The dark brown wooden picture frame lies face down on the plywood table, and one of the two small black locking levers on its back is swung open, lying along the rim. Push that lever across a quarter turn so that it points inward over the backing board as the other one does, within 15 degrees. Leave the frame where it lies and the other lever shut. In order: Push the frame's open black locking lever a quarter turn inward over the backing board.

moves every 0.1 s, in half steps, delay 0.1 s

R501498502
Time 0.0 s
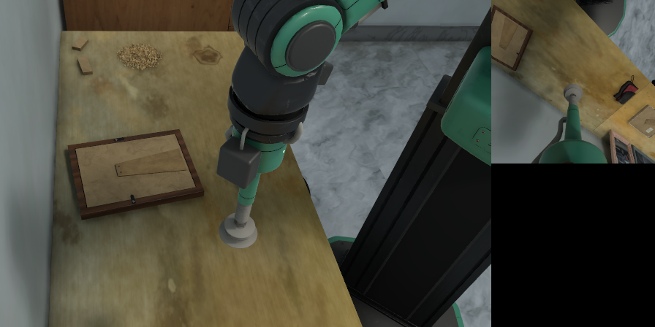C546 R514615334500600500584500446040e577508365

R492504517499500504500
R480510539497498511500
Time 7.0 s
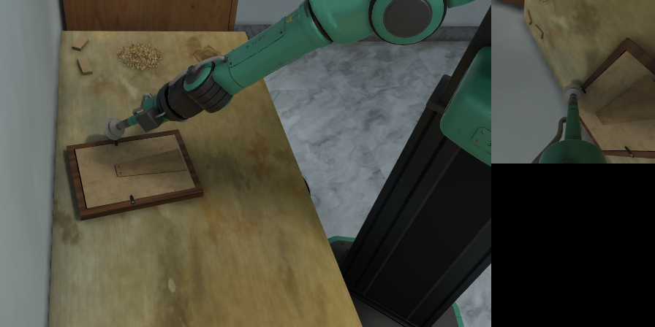C546 R461669430436571530564570469040e563570398

R528416488
R526430489
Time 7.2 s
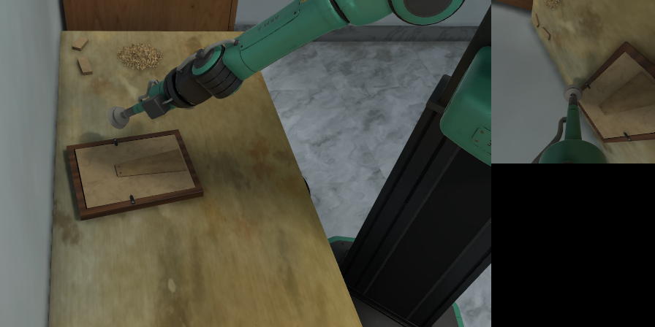C546 R463662429436571530564571469040e566562397

R515460494
hold
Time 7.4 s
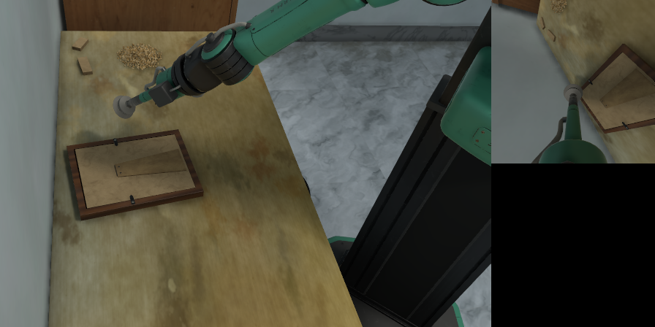C546 R466653428436571530564571469040e569554396

R500500500
hold
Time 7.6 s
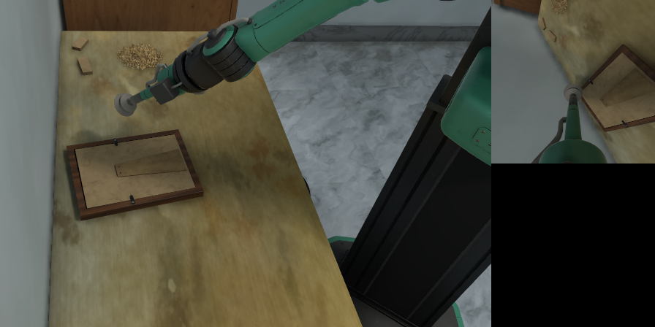C546 R467653428436571530564571469040e569552396

hold
hold
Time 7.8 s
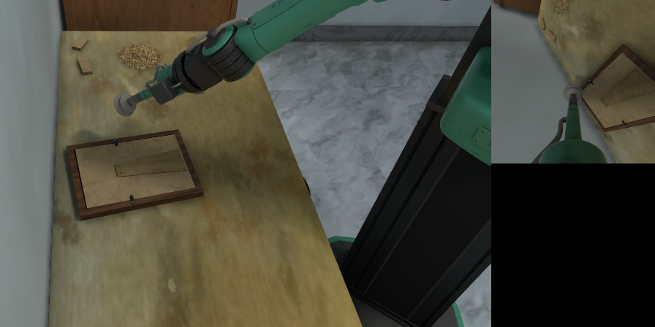C546 R466653428436571531564571469040e569552396

hold
hold
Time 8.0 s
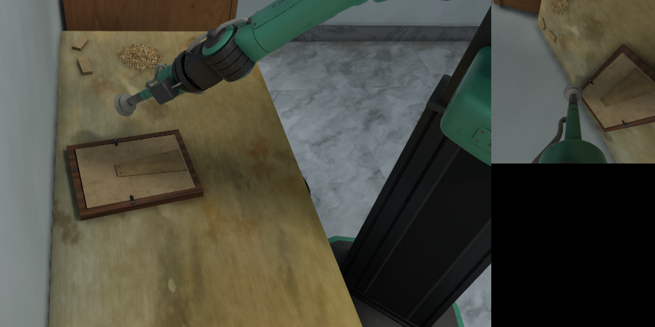C546 R466653428436571531564570469040e569552396

hold
hold
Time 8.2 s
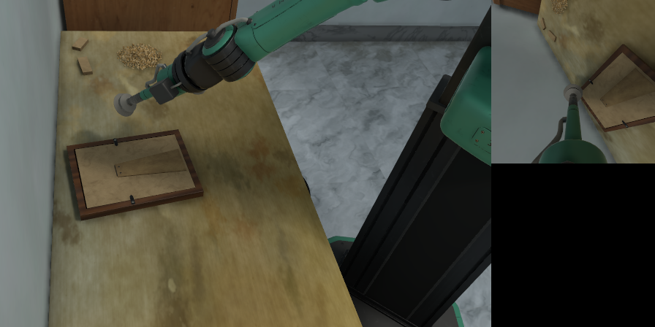C546 R466653428436571531564570469040e569552396

hold
hold
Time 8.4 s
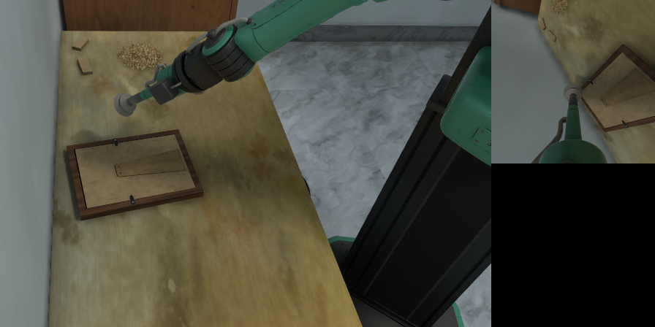C546 R466653428436571531564570469040e569552396

done
